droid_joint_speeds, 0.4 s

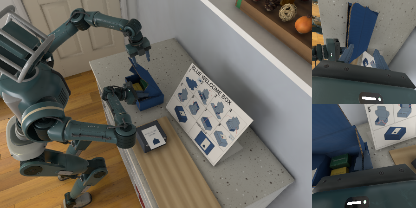R joints 86 33 -103 122 12 -87 102, 525 -86 112, 92 0 -40, -2 -100 -3, 2. L joints 118 5 -102 61 -69 91 -34, 546 2 258, 16 0 -99, 99 3 16, 60. Torso joints 264. Base. Camera 211 -922 1093, 26 59 -77, 91 -41 0

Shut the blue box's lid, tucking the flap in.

[0.00, 0.00, 0.00, 0.00, 0.00, 0.01, 0.00, 1.00, -0.06, 0.11, -0.13, 0.40, -0.05, -0.24, 0.19, 0.46, -0.002, 0.000, 0.000, 0.000]
